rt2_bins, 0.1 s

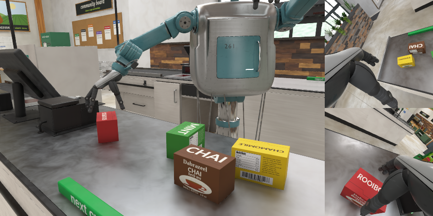R 379 -566 110, 13 3 -99, 20 -98 0, 96, tips 15 -11 123, 21 104 125, 4 104 125. L 469 -55 440, 0 0 -100, -100 0 0, 96, tips 15 12 123, 21 -106 124, 4 -106 125. Camera 1228 -390 317, -97 3 -25, 4 100 -3

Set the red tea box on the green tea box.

0 128 128 118 128 128 128 0 128 128 128 128 128 128 128 128 128 128 128 128 128 128 128 0 128 128 128 128 128 128 128 128 128
